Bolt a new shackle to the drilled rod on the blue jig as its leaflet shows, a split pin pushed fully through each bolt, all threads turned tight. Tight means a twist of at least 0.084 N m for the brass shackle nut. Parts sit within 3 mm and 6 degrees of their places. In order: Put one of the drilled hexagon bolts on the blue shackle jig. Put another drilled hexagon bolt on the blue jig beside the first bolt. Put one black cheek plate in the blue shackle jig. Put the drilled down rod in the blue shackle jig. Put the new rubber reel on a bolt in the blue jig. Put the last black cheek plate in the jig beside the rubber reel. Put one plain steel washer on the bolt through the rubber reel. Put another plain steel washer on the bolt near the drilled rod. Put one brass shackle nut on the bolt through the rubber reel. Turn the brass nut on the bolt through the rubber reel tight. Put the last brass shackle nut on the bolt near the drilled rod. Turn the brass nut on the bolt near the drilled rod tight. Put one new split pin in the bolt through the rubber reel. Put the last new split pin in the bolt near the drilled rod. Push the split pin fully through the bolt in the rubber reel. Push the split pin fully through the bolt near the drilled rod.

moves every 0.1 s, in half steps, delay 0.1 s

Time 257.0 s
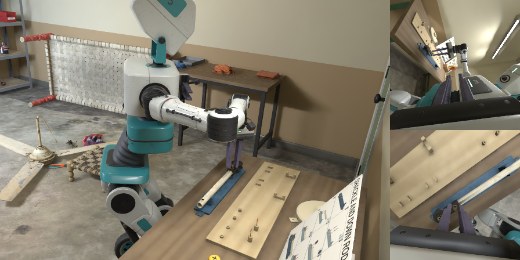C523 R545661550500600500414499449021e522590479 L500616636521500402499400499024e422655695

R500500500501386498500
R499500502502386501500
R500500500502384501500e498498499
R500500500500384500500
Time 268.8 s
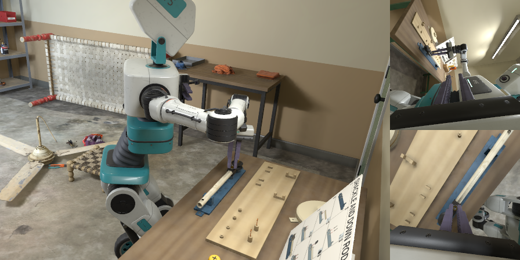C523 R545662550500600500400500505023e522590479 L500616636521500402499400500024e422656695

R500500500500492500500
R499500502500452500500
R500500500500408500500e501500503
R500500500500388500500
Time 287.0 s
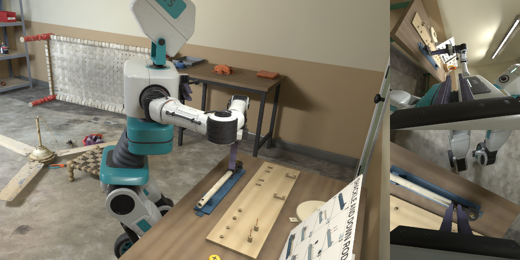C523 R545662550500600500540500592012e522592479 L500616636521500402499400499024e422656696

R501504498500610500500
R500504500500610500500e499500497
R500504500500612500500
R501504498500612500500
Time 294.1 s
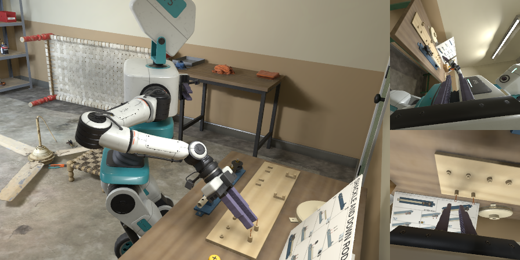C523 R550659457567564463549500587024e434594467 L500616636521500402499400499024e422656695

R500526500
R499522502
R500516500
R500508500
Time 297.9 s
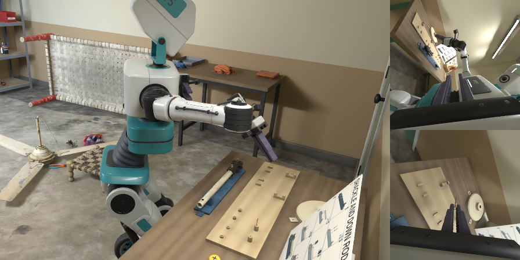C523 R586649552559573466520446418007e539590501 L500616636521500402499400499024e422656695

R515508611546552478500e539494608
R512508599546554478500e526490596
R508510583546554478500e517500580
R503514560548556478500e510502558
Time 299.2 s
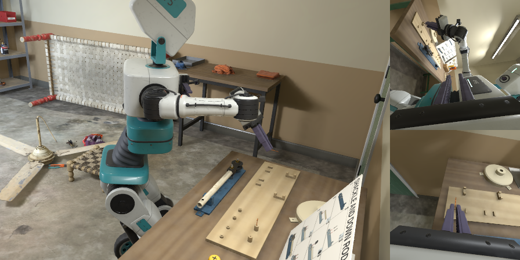C523 R587654579555577468450500414007e543591526 L498616636521500402500400500024e418656695

B454500500
B445500500
B441500500
B442500500
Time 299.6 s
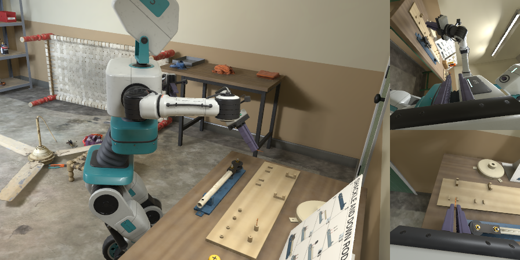C523 R566654575556576468450500413007e520591522 L477616633521500402499400500024e396656691

B446500500
B453500500
B464500500
B477500500
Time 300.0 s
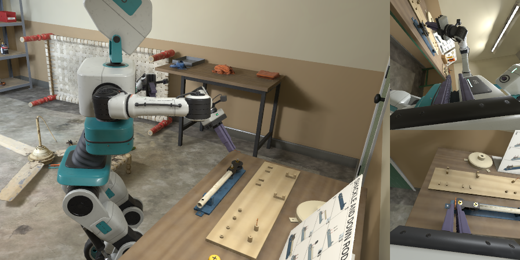C523 R543653572556576468450500413007e499591519 L454616629521500402499400499024e375656688

hold
hold
hold
hold
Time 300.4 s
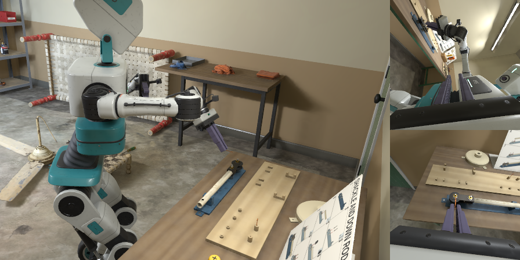C523 R539654571556576468450500413007e498591519 L451616628521500402499400500024e373656687

hold
hold
hold
R506510496
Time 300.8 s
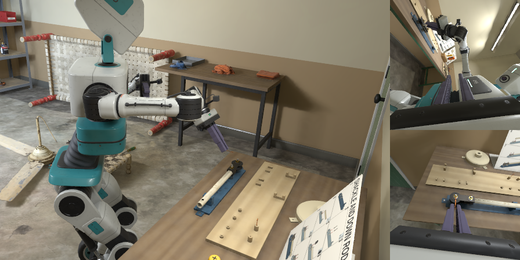C523 R539654571556576468450500413007e497591519 L451616628521500402499400500024e373656687

R509520492
R508526494
R505526498
R503522499
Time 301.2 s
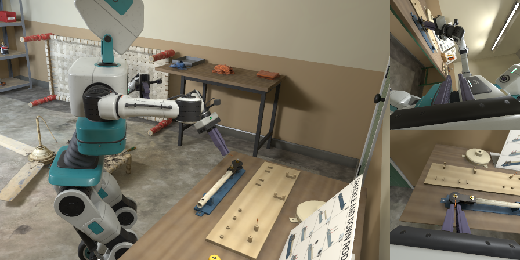C523 R541659570556576468450500413007e497593518 L451616628521500402499400499024e373656687

R501516498
R500508500
hold
hold
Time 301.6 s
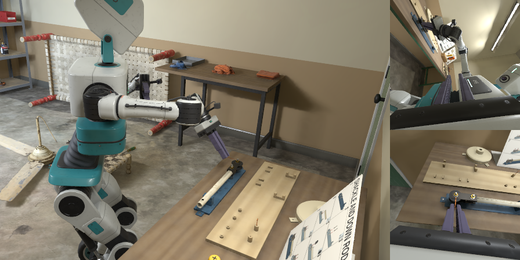C523 R541661570556576468450500413007e497594518 L451616628521500402499400499024e373656687

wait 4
R503500497498500499500
R508500496
R508500496
R508500496
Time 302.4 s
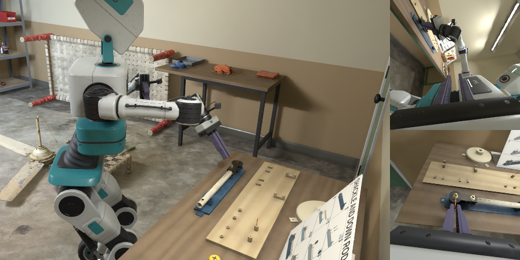C523 R542661569556576467450499413007e498594518 L451616628521500402499400499024e373656687

hold
R505500498
R505500498
R505500498
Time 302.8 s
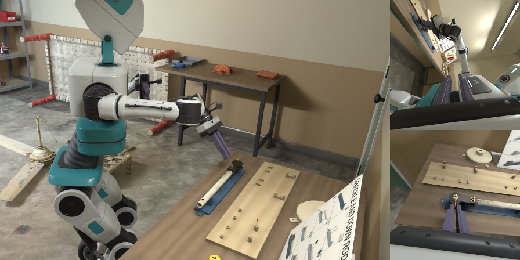C523 R543661569556576467450499413007e497594518 L451616628521500402499400499024e373656687

hold
hold
R501500498
hold
hold
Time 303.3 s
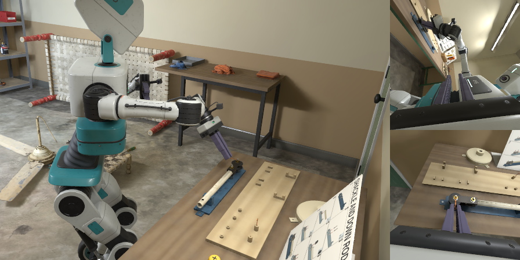C523 R544661568556576467450499413007e497594517 L451616628521500402499400499024e373656687

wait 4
R504500499
R508500496
R510500495
R513500494
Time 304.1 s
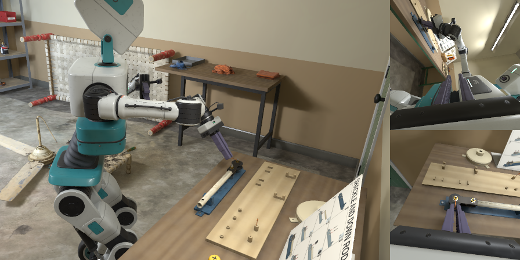C523 R545661568556576467450499413007e497594517 L451616628521500402499400499024e373656687

R515500493
R516500491
R513500492
R513500494
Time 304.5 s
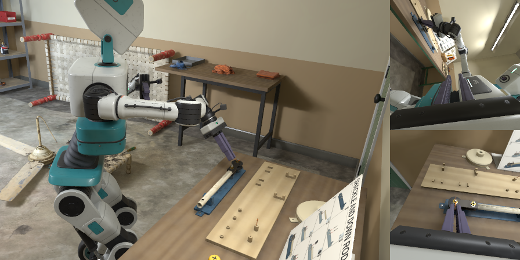C523 R548661566556576467450500413007e497594516 L451616628521500402499400499024e373656687

R510500495
R508500496
R505500498
R503500497
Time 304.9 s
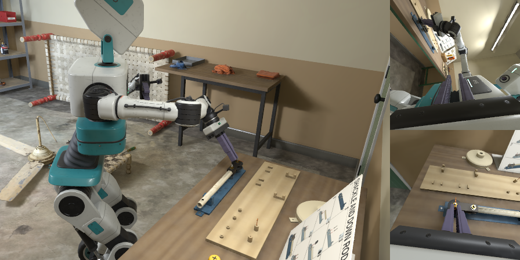C523 R550661565556576467450499413007e497594515 L451616628521500402499400499024e373656687

hold
hold
hold
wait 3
R503500499
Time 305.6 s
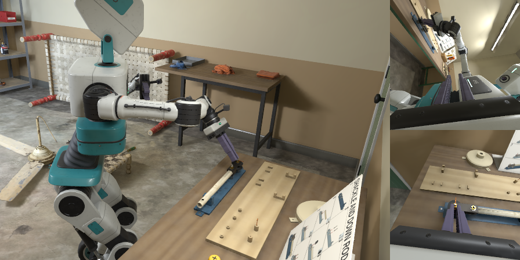C523 R550661565556576467450500413007e497594515 L451616628521500402499400500024e373656687

hold
R500500500498500499512
hold
R500500500500500500500
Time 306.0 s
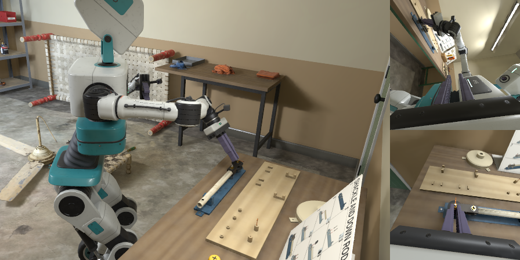C523 R551661565556576467450499413007e497594515 L451616628521500402499400499024e373656687

hold
hold
hold
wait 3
R500478500500500500505
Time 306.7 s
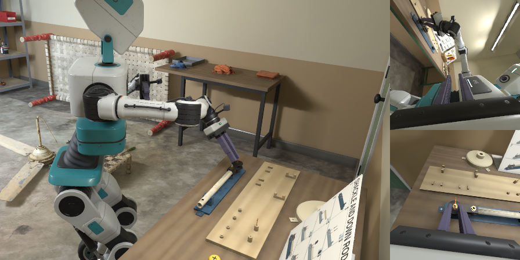C523 R551661565556576467450499413019e497594515 L451616628521500402499400499024e373656687

R499456496495494502500
R501456484475466512500
R503470465452436524500
R505478436440424528500e483454450
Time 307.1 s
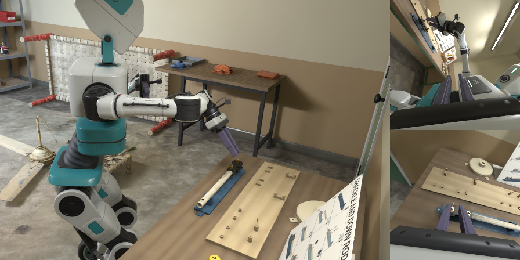C523 R551652561558575467474478406024e496588511 L451616628521500402499400500024e373656687

R506482409435422529500e473454430
R509486389437426529500e463462411
R508492378439430530500e453474402
R509494374442436527500e446480403
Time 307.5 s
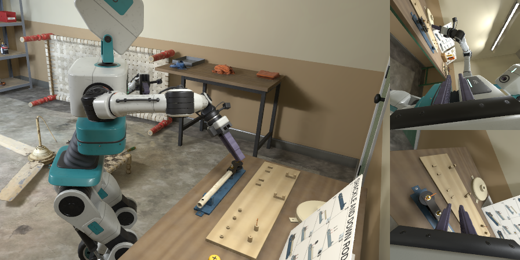C523 R552649538561572466533438429024e488579493 L451616628521500402499400500024e373656687

R509496374445438525500e439488407
R507498374447440526500e433498412
R507502374447442526500e430518415
R509504374445442525500e427540418
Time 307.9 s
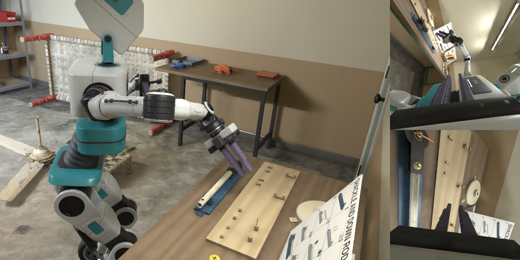C523 R554649510563570465568429481024e473579473 L450616628521500402499400500024e373656687

R509506374442440527500e423540427
R507508374438438527500
R507512382433434528500
R507516399430432531500e441536463
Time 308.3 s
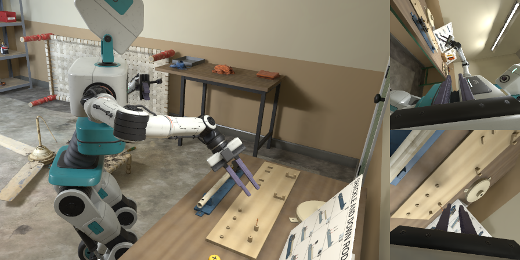C523 R555651482565567464575452545024e456587459 L450616628521500402499400500024e373656687

R506518420430434531500e456538474
R504522446440444528500e472526484
R502522475452456522500
R501514492473474512500
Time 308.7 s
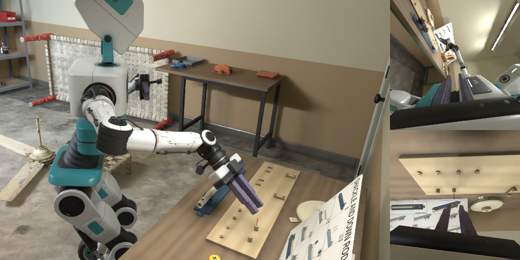C523 R556656470567565463551496586024e450593456 L450616628521500402499400499024e373656687

hold
hold
hold
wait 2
R502500501
